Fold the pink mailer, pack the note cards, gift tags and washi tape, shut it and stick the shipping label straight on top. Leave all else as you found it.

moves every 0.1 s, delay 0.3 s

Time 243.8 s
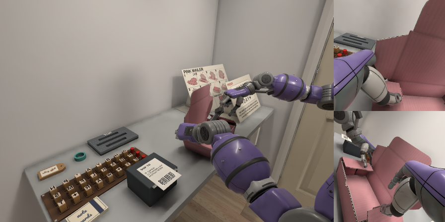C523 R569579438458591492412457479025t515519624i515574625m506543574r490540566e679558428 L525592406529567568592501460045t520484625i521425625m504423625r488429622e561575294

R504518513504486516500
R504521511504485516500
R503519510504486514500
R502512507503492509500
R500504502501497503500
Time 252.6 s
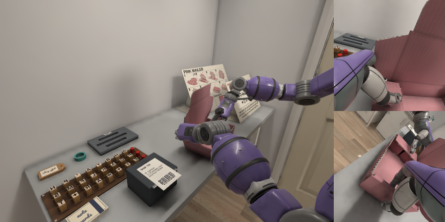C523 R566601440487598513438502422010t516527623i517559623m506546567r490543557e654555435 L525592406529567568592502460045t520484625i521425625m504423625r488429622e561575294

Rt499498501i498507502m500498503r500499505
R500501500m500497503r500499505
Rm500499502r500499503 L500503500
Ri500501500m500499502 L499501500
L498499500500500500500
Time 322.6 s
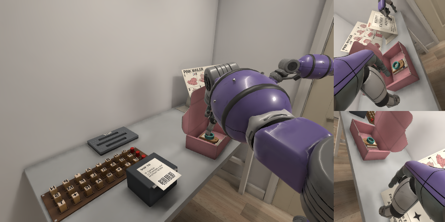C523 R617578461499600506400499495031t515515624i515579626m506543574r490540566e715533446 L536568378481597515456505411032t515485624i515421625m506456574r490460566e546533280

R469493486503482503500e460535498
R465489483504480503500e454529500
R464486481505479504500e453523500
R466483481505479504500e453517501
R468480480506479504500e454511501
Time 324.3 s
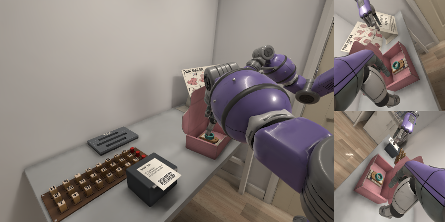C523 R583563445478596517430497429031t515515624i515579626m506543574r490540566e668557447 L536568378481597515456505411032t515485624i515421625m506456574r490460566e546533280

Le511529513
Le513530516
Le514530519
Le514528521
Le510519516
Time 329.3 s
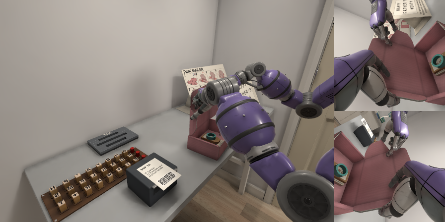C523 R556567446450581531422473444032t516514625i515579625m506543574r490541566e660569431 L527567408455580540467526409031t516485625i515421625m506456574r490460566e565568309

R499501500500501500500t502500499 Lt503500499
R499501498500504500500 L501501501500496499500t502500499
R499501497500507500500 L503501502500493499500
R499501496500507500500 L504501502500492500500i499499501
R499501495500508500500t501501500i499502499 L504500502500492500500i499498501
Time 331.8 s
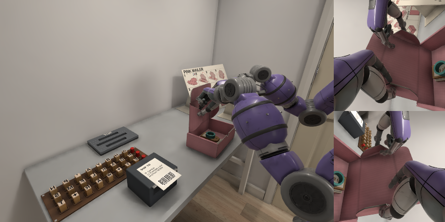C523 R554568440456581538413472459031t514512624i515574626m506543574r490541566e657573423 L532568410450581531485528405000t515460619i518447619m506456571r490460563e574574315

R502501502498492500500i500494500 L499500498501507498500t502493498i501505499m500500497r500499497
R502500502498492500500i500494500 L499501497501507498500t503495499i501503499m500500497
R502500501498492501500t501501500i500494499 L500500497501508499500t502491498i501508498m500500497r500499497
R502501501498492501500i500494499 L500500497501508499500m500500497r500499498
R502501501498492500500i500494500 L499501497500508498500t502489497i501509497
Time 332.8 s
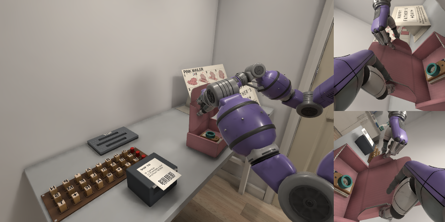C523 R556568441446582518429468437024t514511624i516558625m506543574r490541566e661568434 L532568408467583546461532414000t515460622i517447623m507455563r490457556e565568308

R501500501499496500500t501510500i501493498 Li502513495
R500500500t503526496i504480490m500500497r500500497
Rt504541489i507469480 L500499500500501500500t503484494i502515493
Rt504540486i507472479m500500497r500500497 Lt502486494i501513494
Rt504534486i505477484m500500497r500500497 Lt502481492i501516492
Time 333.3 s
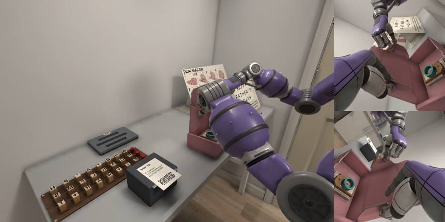C523 R557568441445583512435467432003t515524623i519541620m506543573r490541565e661566436 L532568407471583549454533417000t515460623i518447623m507455563r490457556e563566306

Ri505475484m500500497r500500497 Lt502477490i501520489
Rt505534486m500500497r500500497 Lt503474487i504523487
Ri506474482m500500497r500500497 Lt504471485i503527484
Rt506535485i506475481m500500497 Lt504468482i505530481
Rm500500497r500501497 Lt506467481i507531479
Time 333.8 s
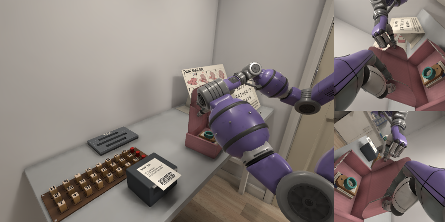C523 R557568441445583512434467432000t514527623i519538620m506543569r490541561e661566436 L532568407472583549454533418000t516460623i518447623m507455563r490457556e563566306

hold
Rt507536484m500501497r500501498
hold
Rr500501499
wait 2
R500507495504499507500 L500506497504500505500
R502513491508499513500 L500511492507500510500
R509514488509500514500 L506512490508500511500
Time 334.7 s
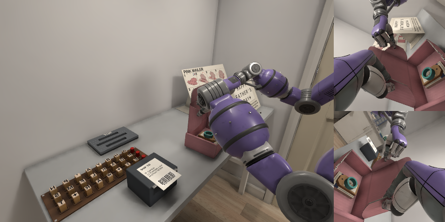C523 R557568441445583513434467432000t514526623i519537620m506545563r490543556e661566436 L532568407472583549454533418000t515459622i517447623m507455563r490457556e563566306

R513514488509500514500 L512510491509500512500
R515516489509499514500 L514511492509500512500
R514518490509499513500 L513512492508500512500
R513520491509500513500 L512513492508500511500t505468482
R512521491509500513500e526506477 L511514492508500511500
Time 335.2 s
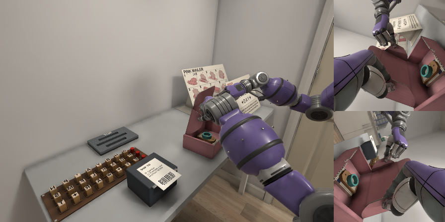C523 R560573437429566524442464426000t514527623i519538620m506545563r490543556e675573426 L534573403458569559448535422000t515459622i517447623m507455563r490457556e574571295

R511522493509499513500t509535485m500501500e522505477 L510515492508500512500
R510523495508499513500 L509516493508500511500t505471485i506529482
R509525496508500513500 L508518493508500511500t505473486i506528483r500499500e520502489
R508524497508500512500 L506518494507500511500t505476488i505525485e522505495
R505516499506500508500 L504519494507500511500t505483493i504519490e527508503
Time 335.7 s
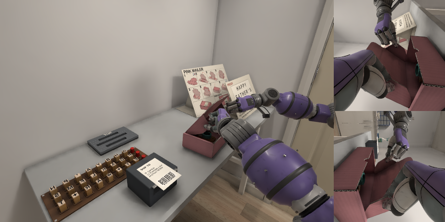C523 R567583433415540534452465419000t513527623i519538621m506545563r490543556e687576414 L540580398445547569440535428000t514459622i517447623m507455563r490457556e586573285

L504518495507500511500t506479490i505523487e530510510
L503511497505500507500t506475488i505526485
Lt507471485i506529482
L499500501t507468482i507531479
Lt506474487i505526484
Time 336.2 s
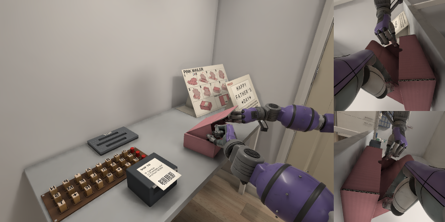C523 R569588432411526537456467417000t513528623i519539621m506545563r490543556e688578406 L542588395438527574434533432000t513459622i517448623m507455563r490456556e600577286

Rt510534485 Lt506481492i504519489m500499498r500500499
Lt504489496i502512494m500499499
Lt502496499i501504499m499500500
Lt500500499i501500500m500501501r500500501
Lt500500499i500499500r500500501
Rt511534485i506474480 Lt500501500i500499500
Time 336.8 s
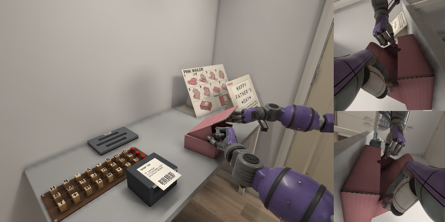C523 R569588433411526537456467417000t513528623i519538621m506545563r490543556e688578406 L542588395438526574434533433000t513460623i517447624m506455562r490456555e600577286

Lt500501500i499498500
Lt500501500i499497500
Li500498500
Lt500500499i500500499
Li500501500
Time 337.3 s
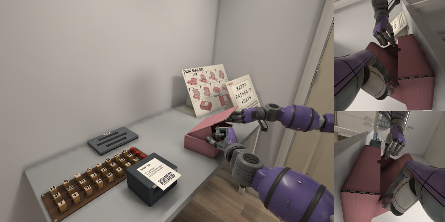C523 R569588433411526537456467417000t513528623i519538621m506545563r490543556e688578406 L542588395438526574434533433000t513464623i517444623m507455562r490456556e599577286

hold
hold
L501500499
Rt512534485 L507499495
L513498491
L511498487t500498500
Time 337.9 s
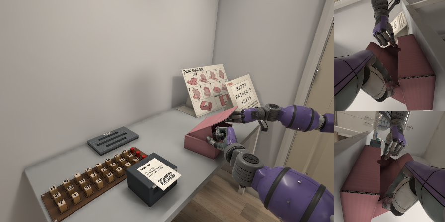C523 R569588433411526537456467417000t513528623i519538621m506545563r490543556e688578406 L542588395438526574434533433000t513464622i517445624m507455562r490456556e600577286

L505497485t500499500
L498496484t501503501i500498501m500500503r500502503
L493496482t501504501i499496501m500501504r500501505
L492497481t501505502i499495502m500501508r500501505
L492495482i499496501m500501505r500501506
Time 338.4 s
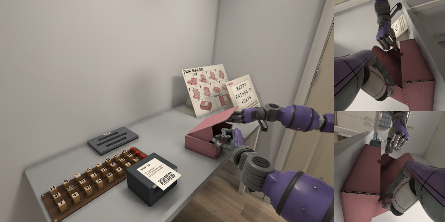C523 R569588433411526537456467417000t514528623i519538621m506545563r490543556e688578406 L545587388438527574434533433000t513463622i517444624m507455563r490457556e604574280

L491487483t501502501i499497500
L490479484m500500502r500502504e489489482
L489475484i500499500
Rt513535485 L489476485m499500502r500501502
L494485491m499500502r500500501
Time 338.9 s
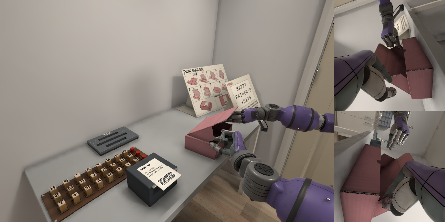C523 R569588433411526537456467417000t514528623i519538621m506545563r490543556e688578406 L540581378438527574434533433006t515468624i515439625m507457570r490459564e602570273

L498495497m500500502
L499500500500500501500m500500502
Lm500500502
L500500501500499499500t500503500i499497500
L499499503500497492500t500509500i499491500
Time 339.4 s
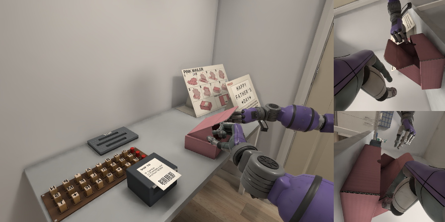C523 R569588433411526537456467417000t514527623i519538621m506545563r490543556e688578406 L537574374438526574434533433006t515469624i516438625m506457573r490460566e599567269

L498497506500495486500t500514500i499486500
L498496508500493483500t500517500i500483500
L498497508500493483500t500515500i500486500
L498497507500494484500e468477485
L498497506499495486500i500496500e465473486
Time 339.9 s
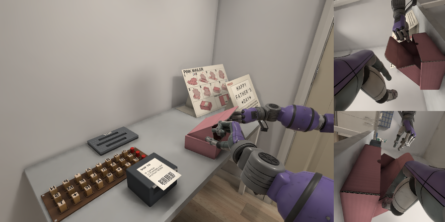C523 R569588433411526537456467417000t514527623i519538621m506545563r490543556e688578406 L537573376438536570443541429022t515479624i515427625m506457574r490460566e594564266

L499497506500495486500e479486495
L499496507501494484500e507514512
L498496508500493483500
Rt514535485 L497497507500493482500
L496498507500492482500
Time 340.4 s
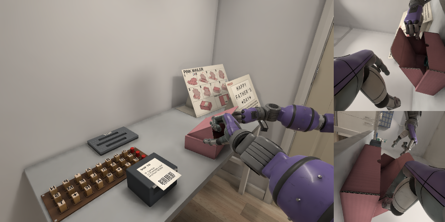C523 R569588433411526537456467417000t514527623i519538621m506545563r490543556e688578406 L536573379444554563465553423040t515491624i515416625m506457574r490460566e584559264

L496497507499492482500
L497497507499493482500
L497497508500493483500
L496497508500493483500
L496497507500493483500
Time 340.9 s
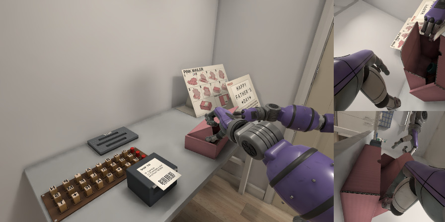C523 R569588433411526537456467417000t515527623i519538621m506545563r490543556e688578406 L535571384459573554498559419040t515491624i515416625m506457574r490460566e592572280

L497497507500493482500
L497497508500493482500
L496498508500493483500
L496498507500493483500
L496498507499493483500
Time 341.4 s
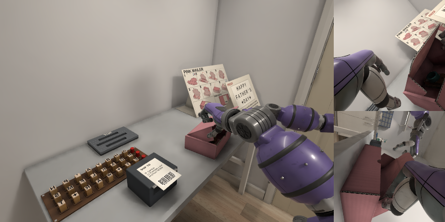C523 R569588433411526537456467417000t515527623i519538621m506545563r490543556e688578406 L534570388478584549528554421040t515491624i515416625m506457574r490460566e591577294

L496498507499493482500e492502525
L496498507500493483500
L496498507500493483500
L497498507500493483500
L496498507500493483500e487496513
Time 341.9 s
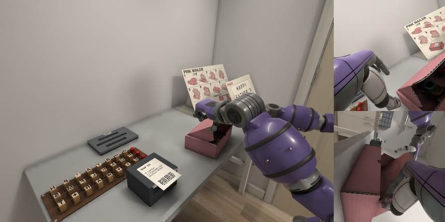C523 R569588433411526537456467417000t515527623i519538621m506545563r490543556e688578406 L533570391499588547552540425040t515491624i515416625m506457574r490460566e587578307

L498498512500494484500e484495510
L502497523499496489500e485495514
Rt515535484 L507496535499497494500e485494516
L512497545e486493517
L516499549e484491516
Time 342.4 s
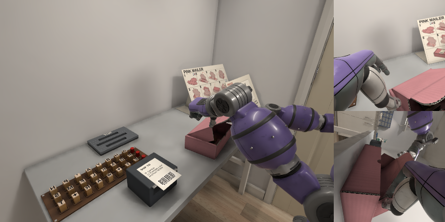C523 R569588433411526537456467417000t515527623i519538621m506545563r490543556e688578406 L533568398521586547571519432040t515491624i515416625m506457574r490460566e580576315

L519502549501500500500e486491517
L518506540e492494514
L514509519e501500504
L510512502
L508514495
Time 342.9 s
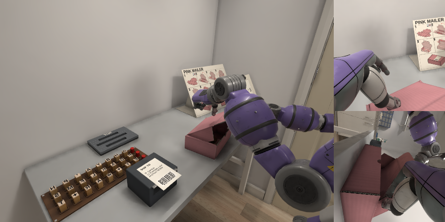C523 R569588433411526537456467417000t515527623i519538621m506545563r490543556e688578406 L542568421523585546572517433040t515491624i515416625m506457574r490460566e573572324

L506511495
L503506498
hold
hold
hold
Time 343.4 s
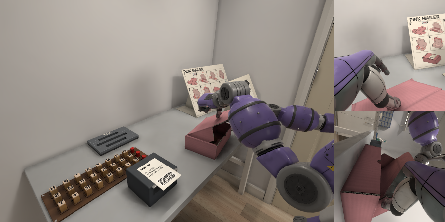C523 R569588433411526537456467416000t515527623i519538621m506545563r490543556e688578406 L546574422523585547572518433038t516489624i515416625m506457574r490460566e576574321

R501501502t510522493i504483489 Lt499503500
R502501504t502504499i501497498
R502502505t500499500i500501500 Lt498504500
R502503506t501499500
R502502506t501498500i500501501
R503502505t501497500
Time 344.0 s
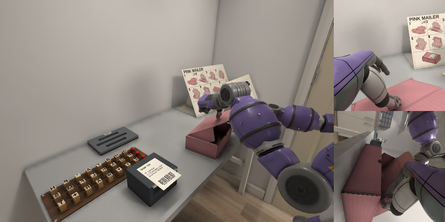C523 R569589433411526537456467416001t514526623i519539621m506545563r490543556e688578406 L546574422523585547572517433038t516490624i515416625m506457574r490460566e577574321

R509500499t500495500i498511501m500499503r500499503 Lt498503500
R515499493t500499501i497520501m500498507r500498506
R516497495t500502501i496524500m500498507r500497507 Lt498502500
R515497501t500506501i498513502m500498505r500499506 Lt498502500
R514497508t500506500i499503501m500499503r500500504
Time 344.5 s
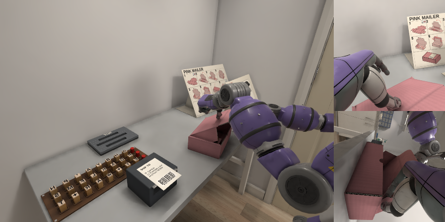C523 R573589434411527537456467417010t515522623i517550623m506544566r490542559e691578405 L546574422523585547572517433040t515491624i515416625m506457574r490460566e577574321

R514496513t500506500i500497501m500500502r500500503e511495506 L501501499
R514496514m500500502e510495508 L503505498
R514495515t500503500e509495507 L506509496t499502500
R512487515m500501502 L507511496
R511478516 L507512496t499502500
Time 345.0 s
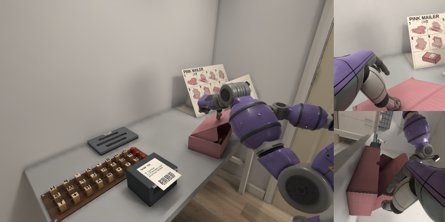C523 R582587438411527537456467416008t515530624i515563625m506543572r490540566e698575406 L547575421523585547572517433040t515491625i515416625m506457574r490460566e577575321

R510475517 L506512496
R510476516 L505512497
R506485509 L503507498
hold
R500500501
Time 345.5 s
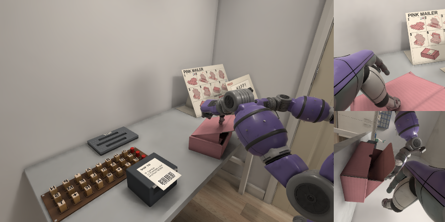C523 R588576446411527537456467416006t515531624i515562625m506543574r490540566e703571412 L550581419523585547572518433039t514490625i515416625m506457574r490460566e581577317

L500501500t500503499
hold
hold
R492498502498499492500t500493500i500507500 L501503500
R484495504496498484500t500488500i500513500 L502506499
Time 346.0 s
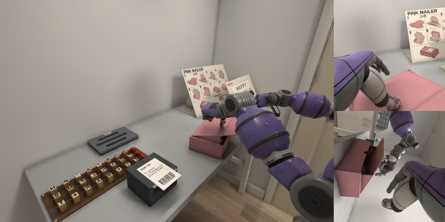C523 R589575447411526537456467416006t515531624i515562625m506543574r490540566e703571413 L550581419523585547572517433039t515491624i515416625m506457574r490460566e581577316

R481494505495498482500t500483500i500517500 L502508499
R481495504494498482500t500482500i500518500 L502508499t500503501
R482495504494498481500t500481500i500518500 L502508499
R482495505495498481500t500481500i500518500 L502507499
R481495506495498481500t500483500i500516500 L501505499
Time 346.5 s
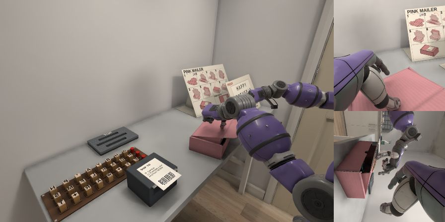C523 R581574449420551531451472417031t515515624i515579625m506544574r490540566e700561433 L551584419523585547572517433039t515491624i515416625m506457574r490460566e583577315

R481495506494498481500 Lt499503500
R481495505494498481500
R480495504495498482500i500501500
R480495504495498482500 L500500500
R480495505495498481500
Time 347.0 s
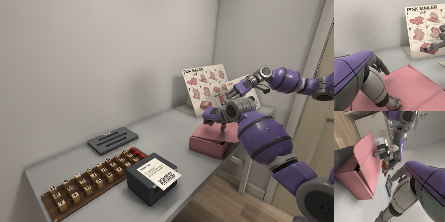C523 R571573452444581520445483418065t515492624i515601625m506544574r490540566e681553449 L551586418523585547572517433040t516491625i515416625m506457574r490460566e584578314

R480496505495497481500
R479496505495497482500
R479496504495498482500 Lt498502499
R480496504495498482500
R479497501496498483500
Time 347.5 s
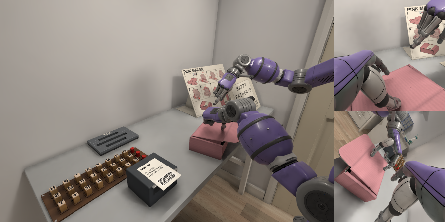C523 R562571455472595509445492417065t515492624i515602625m506544574r490540566e654545454 L551586418523585547572517433040t515491625i515416625m506457574r490460566e584578314

R477500495497499485500 Lt499501500
R474504480498500491500 Lt499500500
R470508465
R469511459
R468511457 Lt499499500
